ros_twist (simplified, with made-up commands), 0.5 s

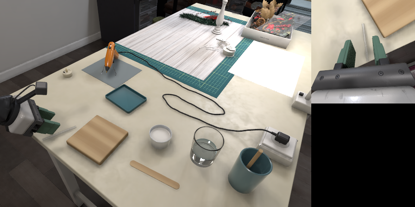R 263 -791 61, -21 -62 -76, -94 33 -2, 38. Camera -185 -630 518, 39 -62 -68, -81 -58 7

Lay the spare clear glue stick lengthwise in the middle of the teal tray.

twist: {linear: {x: 0.001, y: -0.004, z: -0.016}, angular: {x: 0.04, y: 0.02, z: 0.00}}
gripper: {position: 0.038}
